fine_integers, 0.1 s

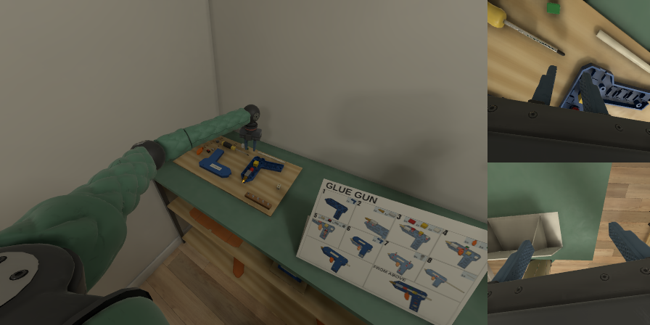R 645 -560 1167, 0 0 -100, 0 -100 0, 110. L 936 277 877, 0 0 -100, 5 -100 0, 35. Base. Head 20 40. Camera 143 26 1480, 71 26 -65, 34 -94 -1
64519,-56004,116732,-31406,0,32,11000,93606,27670,87730,-31404,-770,72,3547,0,0,0,3474,6992

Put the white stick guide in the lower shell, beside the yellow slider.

64501,-56015,116737,-31409,0,34,11000,97136,30814,87409,-31281,-2601,23,3547,1,2,0,3468,6993
